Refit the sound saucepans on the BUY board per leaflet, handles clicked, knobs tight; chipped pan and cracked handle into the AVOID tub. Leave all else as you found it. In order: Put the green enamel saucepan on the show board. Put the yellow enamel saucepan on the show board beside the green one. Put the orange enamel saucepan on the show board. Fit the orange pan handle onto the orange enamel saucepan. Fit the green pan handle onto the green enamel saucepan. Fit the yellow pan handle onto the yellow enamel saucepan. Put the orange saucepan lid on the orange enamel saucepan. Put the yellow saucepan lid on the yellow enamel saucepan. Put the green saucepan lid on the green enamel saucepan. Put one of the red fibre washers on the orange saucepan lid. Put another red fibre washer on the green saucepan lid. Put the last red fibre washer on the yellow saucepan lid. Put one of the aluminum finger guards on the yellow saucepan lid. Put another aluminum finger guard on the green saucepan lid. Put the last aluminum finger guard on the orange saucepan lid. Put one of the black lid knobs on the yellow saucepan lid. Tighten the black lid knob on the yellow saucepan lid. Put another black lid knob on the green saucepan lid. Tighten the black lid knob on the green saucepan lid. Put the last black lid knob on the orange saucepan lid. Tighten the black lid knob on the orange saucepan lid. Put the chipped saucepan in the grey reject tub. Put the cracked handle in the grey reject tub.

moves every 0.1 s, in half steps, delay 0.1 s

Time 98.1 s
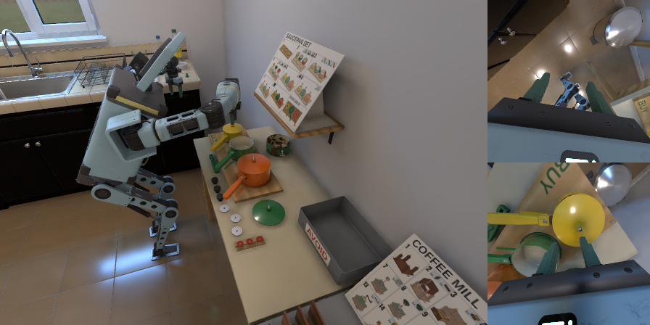C538 R488672562502600500526499596042e469624490 L387669653500600500587500450070e316636671

R535482385500512502500
R535492383500510502500
R535498383500510502500e497502398
R535500383500510500500e489500400
R535500383498510500500e483502403
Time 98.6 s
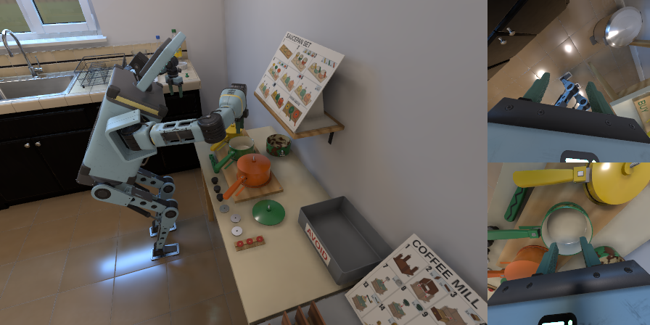C538 R497670529501600501536499593042e469624460 L387669653500600500587500450070e316636671

R535500383498512502500
R535498383500512502500
R535500383500510500500
R535500383498510500500
R535500383498512500500
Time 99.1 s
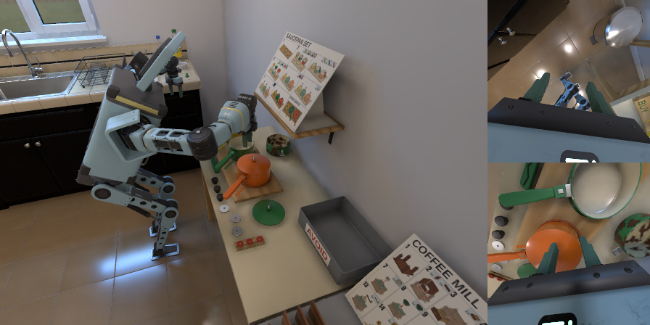C538 R506670500501600500545499589042e462627438 L387669653500600500587500450070e315636671

R535500383500512500500e466504439
R535500383500512500500e469504449
R535500383498512500500e471504457
R535502383498510500500e473502463
R535508383500510500500
